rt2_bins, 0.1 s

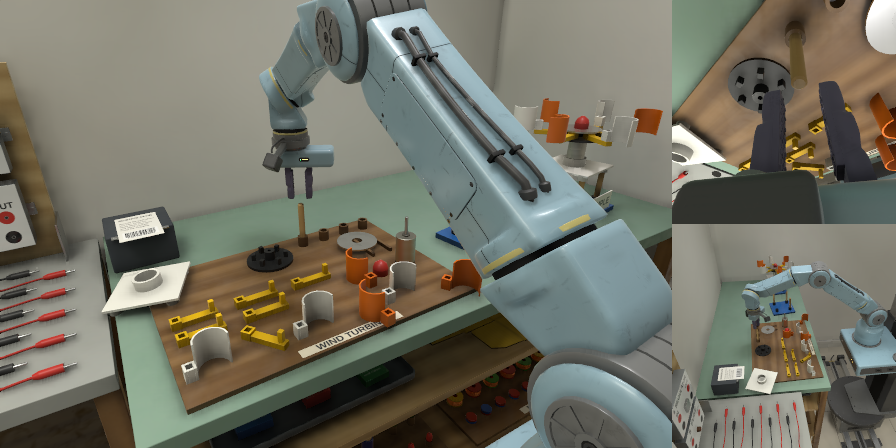R 696 -15 124, 0 1 -100, -52 -86 -1, 23. Base. Camera -38 291 417, 80 -43 -42, -48 -87 -3

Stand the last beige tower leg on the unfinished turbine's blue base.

0 128 128 125 128 128 130 175 128 128 128
